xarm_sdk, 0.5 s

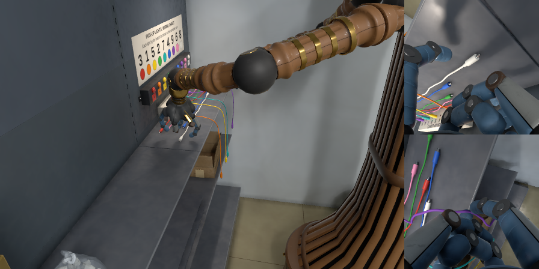R 673 -482 1027, 57 -31 -76, -66 38 -65, 0, tips 0 28 137, 10 0 178, 0 -24 92, -11 0 178. L 804 110 1036, 18 -30 -94, 5 95 -30, 0, tips 0 -25 137, 54 0 179, 0 22 89, -54 0 179. Base. Camera 399 1190 1641, 24 -84 -48, -97 -24 -5
right.set_servo_cartesian([673.1, -482.2, 1026.8, -139.6, 0.4, -119.3])
right.set_gripper_position(0)
right.move_thumb(0.0, 27.6, 136.8)
right.move_index(9.7, 0.0, 177.7)
right.move_middle(0.0, -24.3, 92.5)
right.move_ring(-10.8, 0.5, 178.1)
left.set_servo_cartesian([803.8, 109.8, 1035.6, -162.2, 10.6, -179.6])
left.set_gripper_position(0)
left.move_thumb(0.0, -24.6, 136.9)
left.move_index(54.5, 0.0, 179.1)
left.move_middle(0.4, 22.4, 88.8)
left.move_ring(-54.5, 0.3, 179.0)
base.move(0.0, 0.0, 0.0)

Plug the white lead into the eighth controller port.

right.set_servo_cartesian([667.9, -446.6, 982.0, -133.8, 1.1, -111.4])
right.move_thumb(0.0, 34.6, 121.8)
right.move_index(2.7, 0.1, 174.0)
right.move_middle(0.0, -23.3, 104.5)
right.move_ring(-2.6, 0.2, 173.7)
left.set_servo_cartesian([804.0, 109.7, 1035.5, -162.1, 10.6, -179.6])
left.move_thumb(0.0, -25.5, 134.7)
left.move_index(53.8, 0.0, 178.7)
left.move_middle(0.4, 22.3, 90.8)
left.move_ring(-54.1, 0.3, 178.3)
